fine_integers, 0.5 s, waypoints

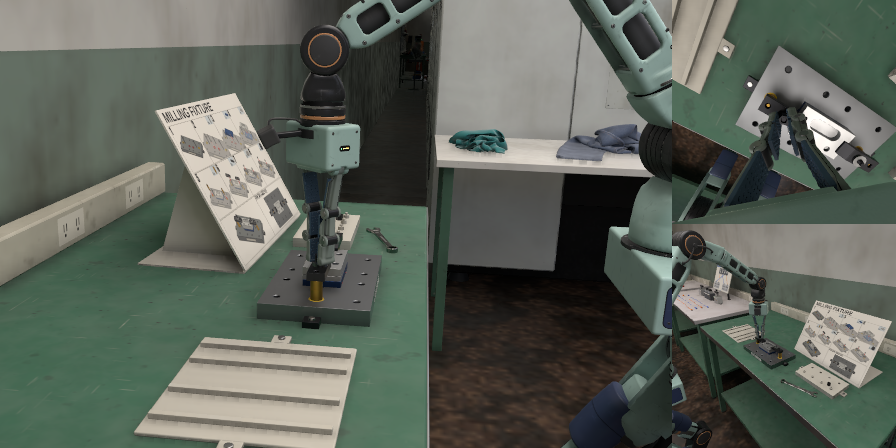R 548 90 91, -1 0 -100, 74 -68 -1, 12. Base. Camera 413 1092 387, 11 -96 -25, -99 -12 3
54821,8966,9102,-28735,-12618,80,1224,0,0,0

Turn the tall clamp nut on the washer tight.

54820,8967,9102,-28737,-12620,78,2544,9,-17,1
